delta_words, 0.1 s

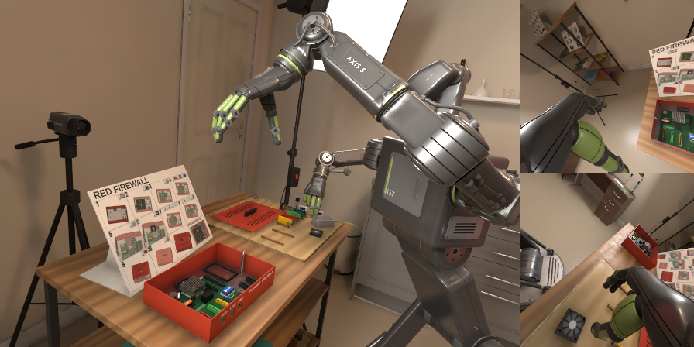R 275 450 1215, 0 100 0, -36 0 -93, 62, tips 15 9 125, 24 85 126, 7 85 125, -10 40 66, -21 39 59. L -13 90 617, 0 100 0, 97 0 23, 96, tips 15 12 123, 21 -106 124, 4 -106 125, -13 -107 122, -28 -104 102. Base. Camera 568, 3 25 97, 99 -11 0

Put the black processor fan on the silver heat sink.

R right 20 down 29 away 24 ccw 1 open 1t500500500i500500500m500500500r500500500l500500499 L away 1 B500500500
